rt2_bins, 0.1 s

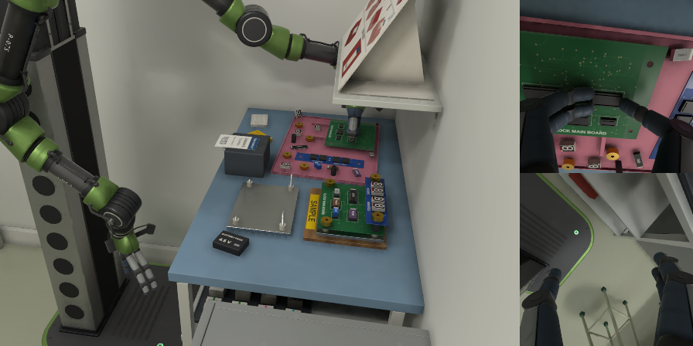R 146 -204 603, 26 -13 -96, 70 -65 28, 126, tips 0 -75 146, 12 74 147, -12 74 147. L 681 286 819, 0 0 -100, -7 -100 0, 31, tips 0 25 130, 12 -23 131, -12 -23 130. Base. Camera 598 -1119 1503, -12 85 -51, 99 15 2

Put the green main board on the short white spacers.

0 128 128 128 128 128 128 0 128 128 128 128 128 128 128 128 128 128 128 128 128 128 128 200 128 127 127 128 127 128 128 128 128 128 128 128
